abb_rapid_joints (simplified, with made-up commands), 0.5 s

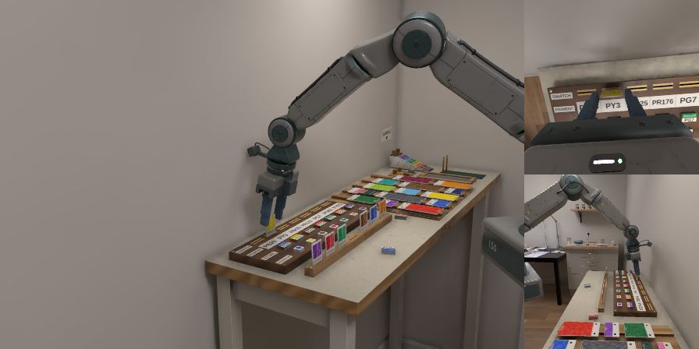R joints 15 47 -15 86 12 37 7, 631 -269 44, 16 -13 -98, -64 -76 -1, 47. Torso joints 547. Base. Camera 756 1027 491, -8 -96 -25, -100 9 -2
MoveAbsJ [14.6,46.5,-14.6,85.9,12.3,37.2,7.4], v10, fine, tool0;
g_MoveTo 47.4;
Set_torso [547.0];
Set_base [0.0,0.0,0.0];

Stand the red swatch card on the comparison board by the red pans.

MoveAbsJ [12.4,40.7,-15.6,91.3,11.5,37.9,8.4], v80, fine, tool0;
